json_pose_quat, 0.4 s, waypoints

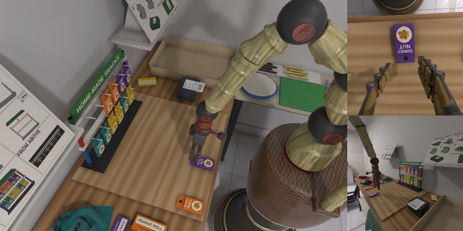R 452 32 875, 5 0 -100, 3 100 0, 59. Base. Camera 401 652 1832, 16 -63 -76, -96 -28 2
{"arm": {"position": [0.452, 0.032, 0.875], "rotation": [0.027, 0.013, 1.000, 0.002], "gripper": 0.059}, "base": [0.000, 0.000, 0.000]}

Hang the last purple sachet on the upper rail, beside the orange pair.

{"arm": {"position": [0.406, 0.034, 0.865], "rotation": [-0.041, 0.007, 0.999, -0.002]}, "base": [-0.001, 0.000, 0.000]}
